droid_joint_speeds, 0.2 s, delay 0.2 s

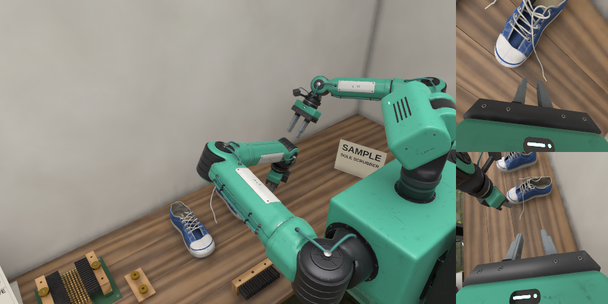R joints 99 52 -105 82 -51 65 -66, 677 -273 252, 5 58 -81, 100 -7 1, 39. L joints 95 -1 -115 83 -93 70 115, 591 -85 104, 19 10 -98, 49 -87 1, 22. Torso joints 639. Base. Camera -200 650 1073, 67 -46 -59, -58 -81 -3

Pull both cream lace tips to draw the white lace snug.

[-0.15, -0.07, -0.14, 0.42, -0.30, -0.67, 0.52, 0.44, 0.20, 0.47, -0.08, 0.42, 0.01, -0.18, -0.73, 0.78, -0.001, 0.000, 0.000, 0.00]
